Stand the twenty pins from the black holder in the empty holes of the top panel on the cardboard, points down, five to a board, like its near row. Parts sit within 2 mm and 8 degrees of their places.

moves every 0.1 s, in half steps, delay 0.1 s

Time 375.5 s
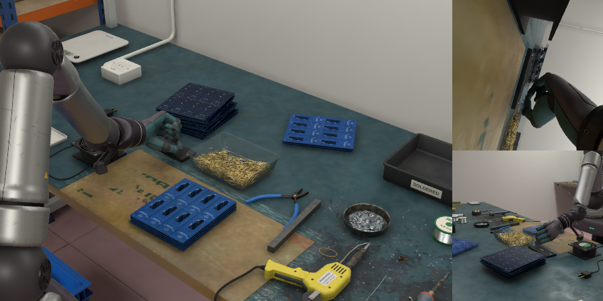C531 R470696575587549508492498600000t517540606i519550607m506544568r490541560l478540555e417599490

R499498496
R499500496
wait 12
R500498500
hold
hold
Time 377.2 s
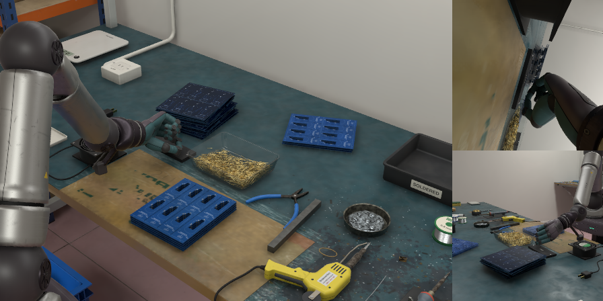C531 R469696575587549508492498600000t517540606i519550607m506544568r490541560l478540555e417599490

R501498497
hold
hold
hold
hold
R499500498
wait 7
R501500497
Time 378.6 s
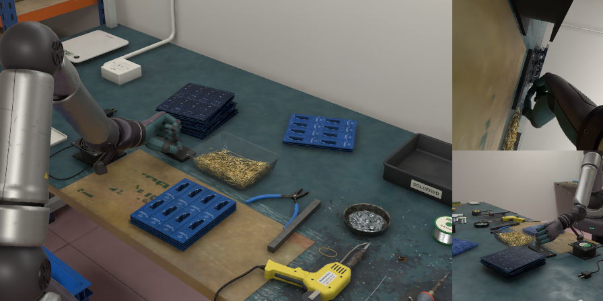C531 R469696575587549508492498600000t517540606i519550607m506544568r490541560l478540555e417599490

hold
hold
hold
hold
hold
hold
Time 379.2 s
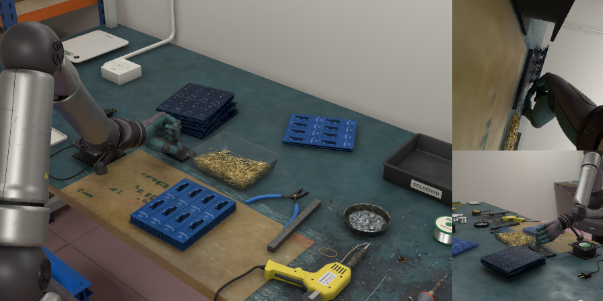C531 R470697575587549508492498600000t517540606i519550607m506544568r490541560l478540555e417599490

hold
hold
hold
R499498496
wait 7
R499498496
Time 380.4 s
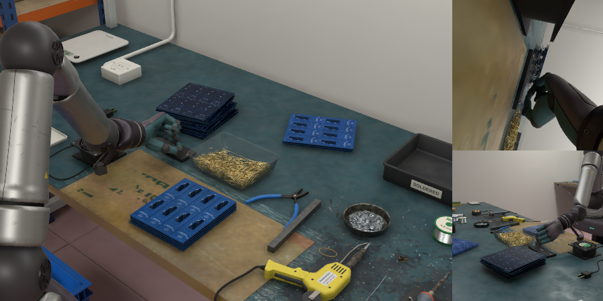C531 R469697575587549508492498600000t517540606i519550607m506544568r490541560l478540555e417599490

hold
hold
hold
hold
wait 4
R499500496
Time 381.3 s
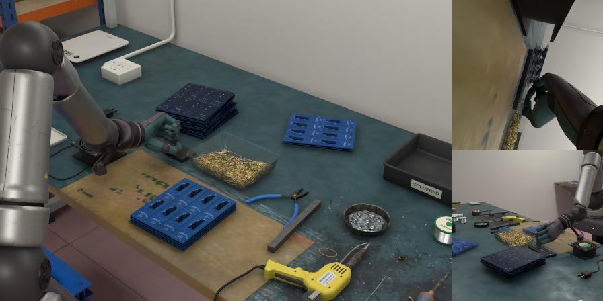C531 R469696575587549508492498600000t517540606i519550607m506544568r490541560l478540555e417599490

hold
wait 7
Rt500503498m500500499l501500499
Rr500501499
Rm500500499
Rt500502499i501498499m500500499r500501499
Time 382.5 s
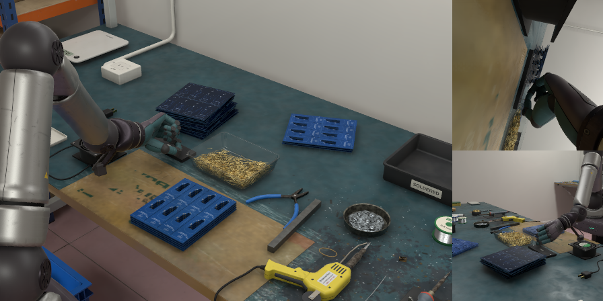C531 R469697575587549508492498600000t517540606i519550607m506544567r490542560l479540554e417599490

hold
Ri500498499
R499498498i500499499m500500501
Rr500500501
hold
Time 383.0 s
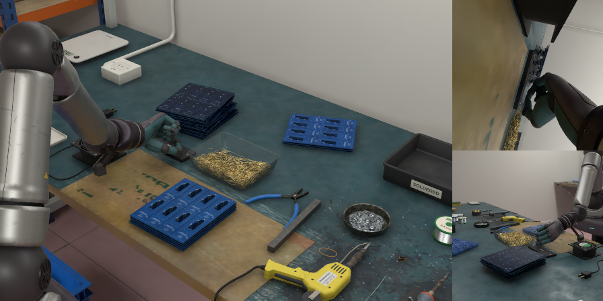C531 R469697575587549508492498600000t517540606i520550607m506544567r490542560l479540554e417599490

Rl500500501
hold
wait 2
Ri500499500m500500501r500499501
R499498496
hold
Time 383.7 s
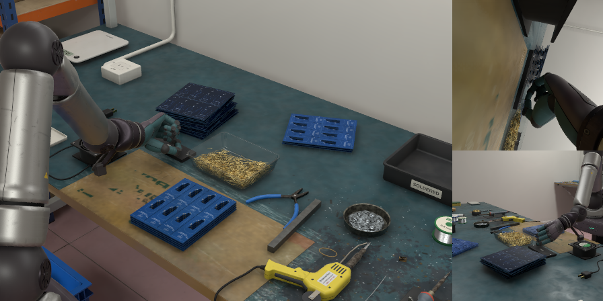C531 R469697575587549508492498600000t517540606i520550607m506544568r490541561l478540555e417599490

hold
hold
R499498498
hold
hold
Rt501501499m500500501l501500501
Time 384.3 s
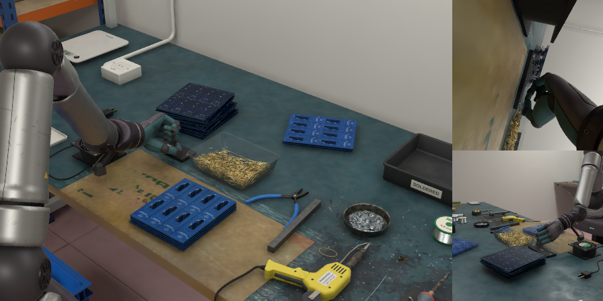C531 R469697575587549508492498600000t517540606i520550607m506544568r490541561l478540555e417599490

hold
Rr500500501
Rm500500501
hold
Rl500499501
